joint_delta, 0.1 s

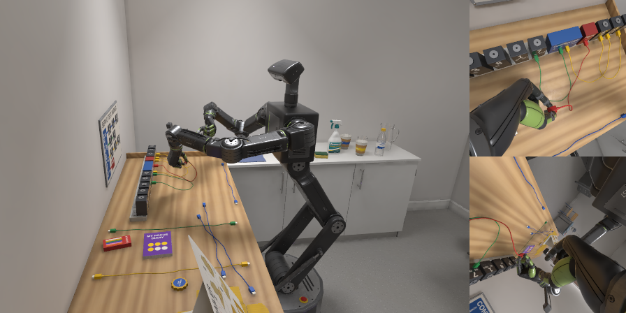R joints 25 52 -5 119 107 -75 -135, 441 -184 260, 76 58 -28, -65 66 -39, 13, tips 14 27 125, 15 66 126, 6 43 74, -10 40 66, -21 39 59. L joints 81 7 -76 54 96 -79 56, 533 -68 163, -64 -46 -62, -73 12 67, 2, tips 17 -33 124, 16 -55 126, 6 -45 63, -10 -43 56, -22 -42 51. Torso joints 438. Base. Camera 623 1499 781, -20 -91 -35, -98 21 3

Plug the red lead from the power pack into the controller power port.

R582475421483464455467499t500500500i499501500m500500500r500499499l500501499 L500500500500500500500498t501487496i502513495m500500500r500500500l500500500 B500500500
